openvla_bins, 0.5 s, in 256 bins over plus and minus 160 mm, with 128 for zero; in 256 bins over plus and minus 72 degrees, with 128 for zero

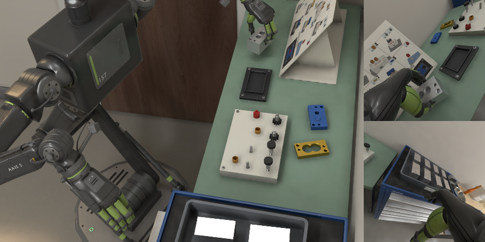R -172 216 1306, 9 66 74, 82 37 -44, 96, tips 15 -12 123, 21 106 124, 4 106 125, -13 107 122, -28 104 102. L 277 -302 1872, 10 65 75, -79 -41 46, 44, tips 15 -18 124, 24 -77 125, 7 -77 125, -10 -43 56, -22 -42 51. Base. Camera 1302, -10 -66 -74

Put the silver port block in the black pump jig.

128 128 128 128 128 128 255 128 128 128 128 128 128 128 128 128 128 128 128 128 128 128 110 189 72 125 111 110 76 127 129 129 128 127 129 128 128 128 128 128 128 128 128 128 128 128 128
